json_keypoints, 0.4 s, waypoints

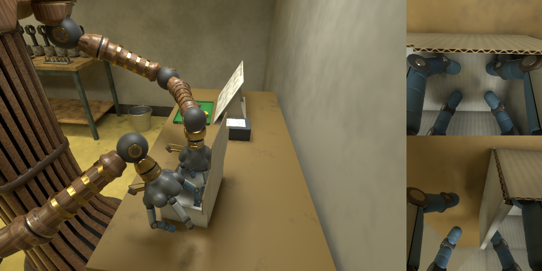R 674 -168 57, 45 -1 -89, 63 71 31, 74, tips 0 -47 179, 53 -4 180, 0 47 179, -46 0 179. L 673 31 18, 2 0 -100, -68 74 -2, 63, tips 0 39 175, 42 -2 175, 1 -44 176, -41 -2 176. Base. Camera 831 -591 659, -18 82 -55, 98 21 -1
{"right": {"points": [619.3, -167.1, 164.0, 643.7, -201.9, 42.3, 703.4, -135.1, 71.6], "thumb": [0.0, -47.1, 178.6], "index": [52.5, -3.7, 180.5], "middle": [-0.2, 46.8, 178.7], "ring": [-46.2, -0.4, 178.8]}, "left": {"points": [670.6, 31.9, 137.7, 645.0, 62.0, 17.0, 701.1, 0.7, 18.5], "thumb": [0.0, 39.2, 174.8], "index": [41.5, -1.8, 175.2], "middle": [1.2, -43.6, 176.4], "ring": [-40.8, -1.5, 176.0]}, "base": [0.0, 0.0, 0.000]}

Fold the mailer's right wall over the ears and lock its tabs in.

{"right": {"points": [604.1, -168.8, 167.5, 659.0, -207.3, 57.4, 711.9, -143.1, 101.6], "thumb": [0.0, -46.5, 178.6], "index": [26.1, -20.2, 169.4], "middle": [-0.4, 46.8, 178.7], "ring": [-46.5, -1.0, 178.9]}, "left": {"points": [668.7, 35.8, 120.1, 640.1, 71.3, -1.1, 705.6, -0.4, 1.4], "thumb": [0.0, 47.9, 178.7], "index": [47.9, 0.3, 178.3], "middle": [0.2, -47.8, 178.5], "ring": [-47.3, 0.0, 178.1]}, "base": [0.1, 0.0, 0.000]}
